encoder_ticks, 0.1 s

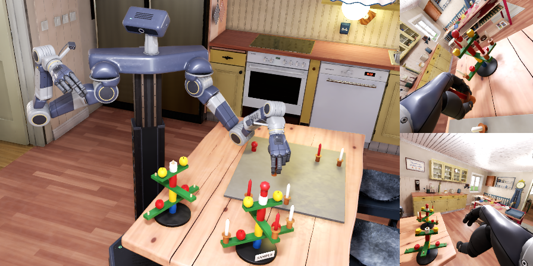R joints 89 76 -19 112 112 -91 33, 339 -302 473, 35 58 -74, 91 0 42, 46, tips 15 16 125, 23 77 126, 6 78 126, -10 40 66, -21 39 59. L joints 44 55 -23 82 38 -93 -23, 577 392 204, 7 8 -99, -97 24 -5, 10, tips 15 -34 123, 23 -60 125, 5 -58 124, -10 -42 56, -22 -42 51. Torso joints 692. Base. Camera 1809 -273 1063, -85 25 -46, 26 97 4
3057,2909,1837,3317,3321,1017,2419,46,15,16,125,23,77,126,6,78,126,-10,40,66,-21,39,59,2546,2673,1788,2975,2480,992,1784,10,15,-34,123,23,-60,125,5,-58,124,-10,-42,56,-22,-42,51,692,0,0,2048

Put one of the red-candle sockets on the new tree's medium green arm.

3057,2909,1836,3317,3321,1017,2419,46,15,16,125,23,77,126,6,77,126,-10,41,65,-21,40,59,2501,2689,1785,3000,2510,961,1792,0,18,-59,113,21,-45,120,5,-46,118,-11,-42,56,-22,-42,51,692,0,0,2048
